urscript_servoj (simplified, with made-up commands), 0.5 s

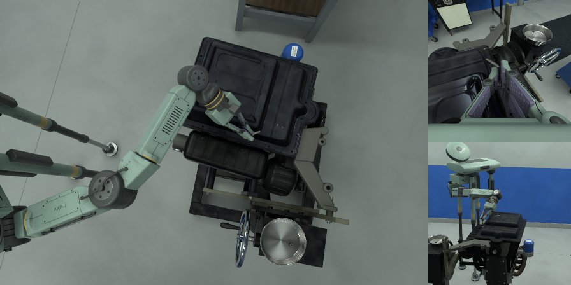R joints -68 106 -99 49 -127 98 91, 388 736 1020, 78 26 -58, 32 -95 0, 4. Torso joints 618. Camera 476 552 1885, -14 9 -99, 56 83 0
servoj([-1.1841, 1.8440, -1.7263, 0.8533, -2.2245, 1.7180, 1.5922])
rq_move(247)
set_torso([0.618])

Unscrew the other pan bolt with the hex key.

servoj([-1.1822, 1.8398, -1.7270, 0.8588, -2.2246, 1.7178, 1.5982])
rq_move(255)
